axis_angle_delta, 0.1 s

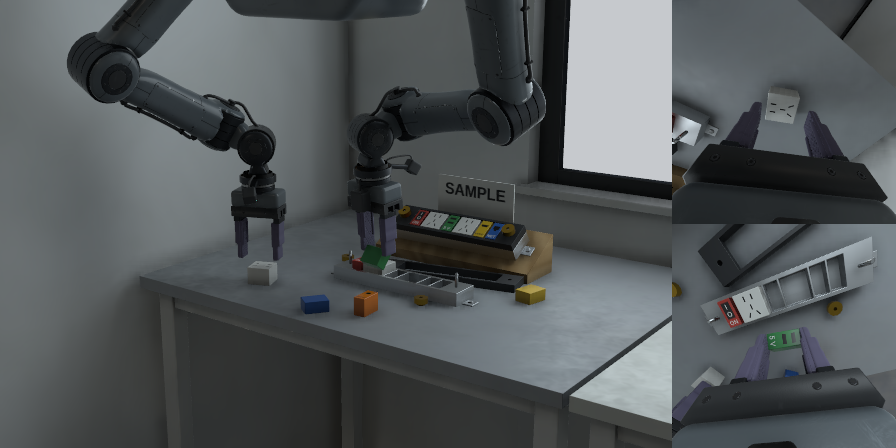R 230 112 95, 10 0 -100, -3 -100 0, 44. L 128 328 61, 0 0 -100, -48 88 0, 61. Base. Camera -1069 -1120 611, 67 69 -26, 72 -70 -1

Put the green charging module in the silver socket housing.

right position: 1.2 -0.1 0.1; rotation: 0.04 -0.34 0.94 17.1; gripper: 3.4
left position: 0.0 0.0 0.0
base: 0.0 0.0 0.0
